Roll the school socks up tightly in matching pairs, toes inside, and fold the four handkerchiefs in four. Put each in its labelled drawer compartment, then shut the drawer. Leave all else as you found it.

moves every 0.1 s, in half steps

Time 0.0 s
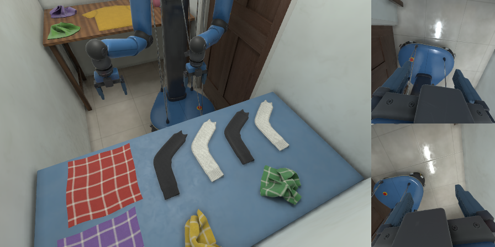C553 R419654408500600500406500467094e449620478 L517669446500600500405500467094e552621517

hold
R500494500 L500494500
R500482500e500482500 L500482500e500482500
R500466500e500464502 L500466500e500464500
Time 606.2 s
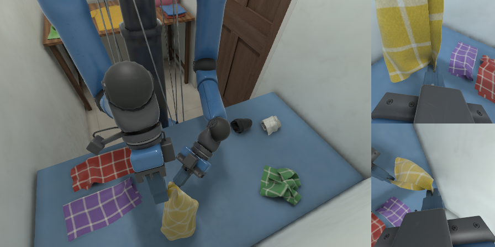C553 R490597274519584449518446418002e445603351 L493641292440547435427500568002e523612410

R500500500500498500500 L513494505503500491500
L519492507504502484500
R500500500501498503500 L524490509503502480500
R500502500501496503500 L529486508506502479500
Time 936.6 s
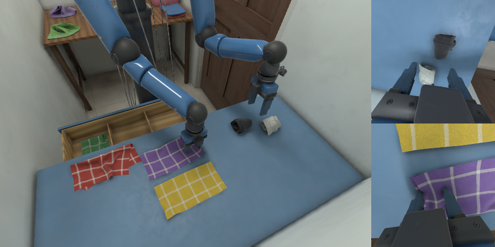C553 R512673347500600500413500451043e451588392 L578639375505599484467517593070e526600445

R497506501
R496508500499500502496
R494508499
R492508499500500500490
R490508498
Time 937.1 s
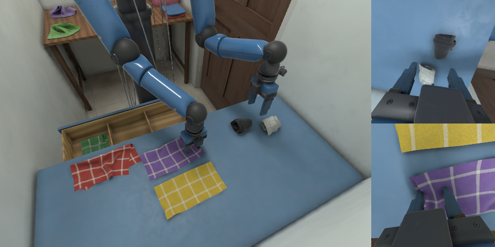C553 R511673346500600500413500451040e451588392 L578639375505599484467517593070e526600445

R490508498499500502490
R492508499
R492508499499500502493
R490508498
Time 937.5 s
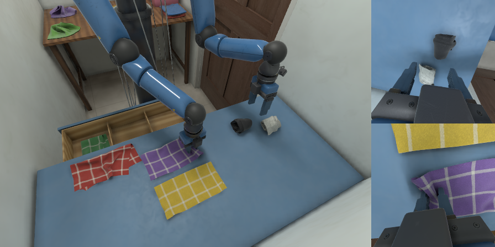C553 R510673346500600500413500451024e450589392 L578639375505599484467517593070e526600445

R490508498499500502496
R490506498
R490508498500500500494
R490508498
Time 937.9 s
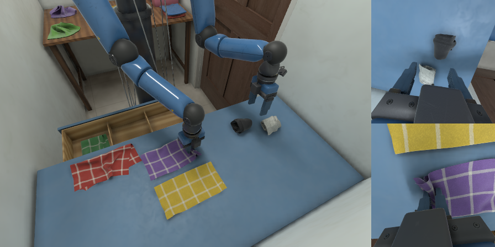C553 R509673345500600500413500451014e449589392 L578639375505599484467517593070e526600445

R490506498499500502496
R492508499
R492508499500500500497
R490508498
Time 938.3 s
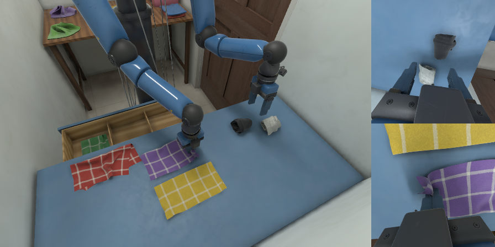C553 R508673344500600500413500451005e448590392 L578639375505599484467517593070e526600445

R490508498
R490508498
R490508498
R490510498
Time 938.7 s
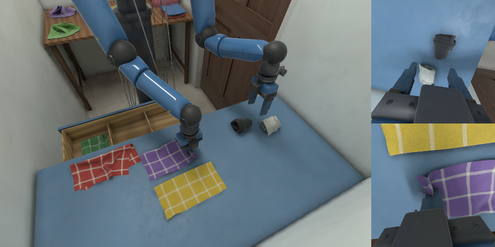C553 R507673344500600500413500451004e448590392 L578639375505599484467517593070e526600445

R491508500
R493508501
hold
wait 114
R496504500 L500496500
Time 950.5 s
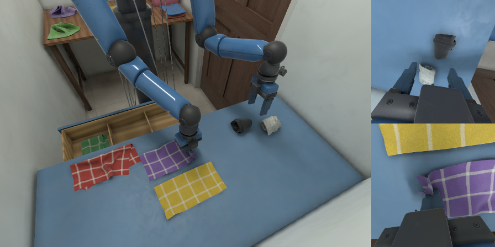C553 R506673343500600500413500451004e447590392 L578639375505599484467517593070e526600445

R496490500e503482499 L500482500e499484502
R497472501e503464499 L499466497e499466502
R499456502500500500495e500456500 L498454499e500456500
R498450504e499458502 L499450502e500458500
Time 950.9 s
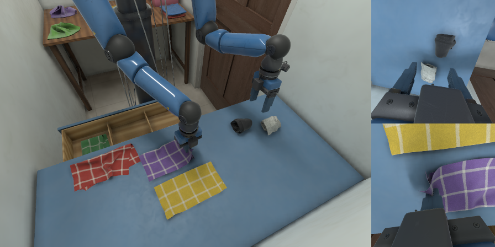C553 R506667343500600500413500451004e447584392 L578632375505599484467517593070e526593445

R499450502e499460502 L499450502e500458500
R500460500e503458499 L500460500e499460502
R500476500e506460496 L501476498e497464503
hold
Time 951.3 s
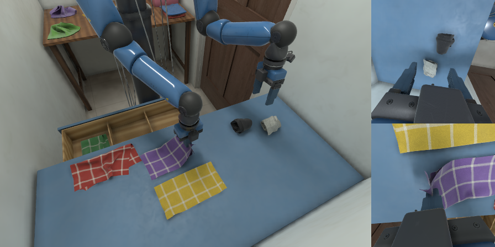C553 R506658344500600500413500451003e447575392 L578624375505599484467517593070e526584445

hold
hold
hold
hold
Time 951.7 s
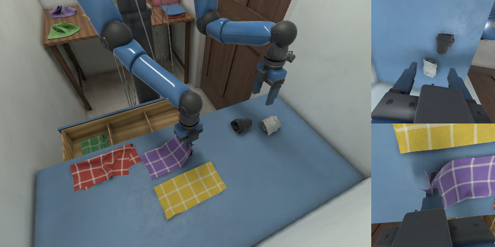C553 R506658344500600500413500451003e447575392 L578624375505599484467517593070e526584445

R495488498
R489478495
R484468493
R477458492
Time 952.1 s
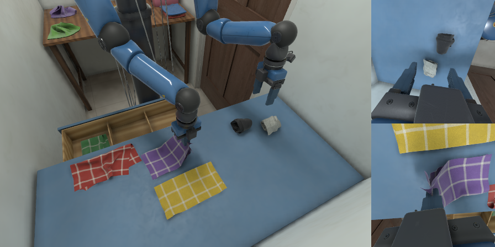C553 R503652342500600500413500451003e444576393 L578624375505599484467517593070e526584445

R475450488
R472446489
R472444489
R471444491
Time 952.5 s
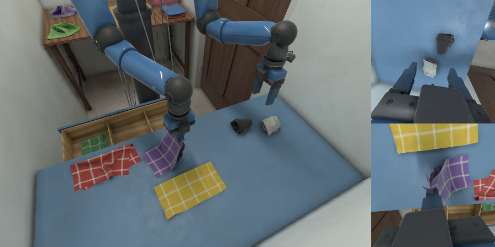C553 R498642340500600500413500451003e439579395 L578624375505599484467517593070e526584445

R473440492
R472438494
R470436499
R468436503
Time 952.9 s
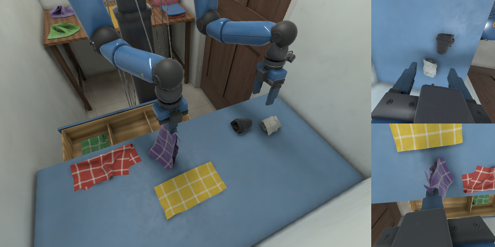C553 R491628339500600500413500451003e436580396 L578624375505599484467517593070e526584445

R466448507
R466464511
R464482517500502500500
R459496523500506500500
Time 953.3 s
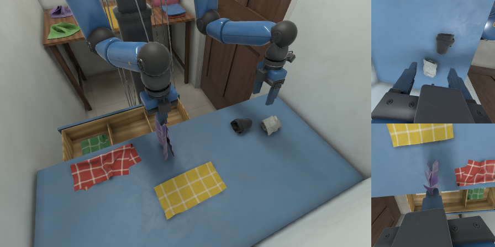C553 R483620342500600500412500452003e432582399 L578624375505599484467517593070e526584445

R456502533500506500500
R452502542502506501500
R449502549502506501500
R448504551500506500500
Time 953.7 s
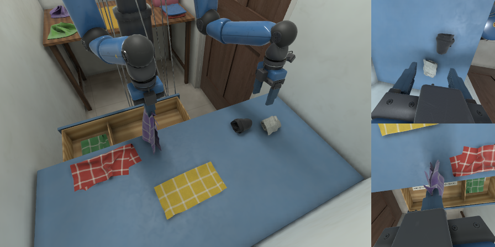C553 R473620350500600500410500456003e423586407 L578624375505599484467517593070e526584445

R449506549499506502500
R448506547499506502500
R448504542
R446504537
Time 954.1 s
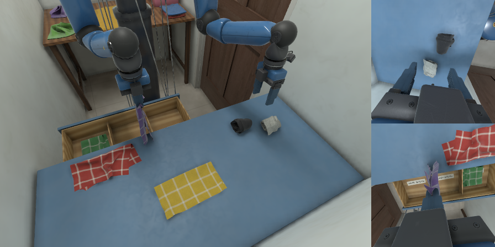C553 R462621361500600499409500459003e413588419 L578624375505599484467517593070e526584445

R444504536
R444504536
R443504533
R442506531
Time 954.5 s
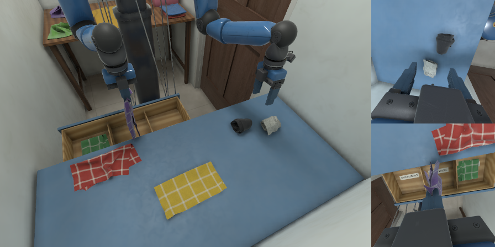C553 R449622369500600499409500459003e404588430 L578624375505599484467517593070e526584445

R445510525
R445512519
R445518515
R448524509
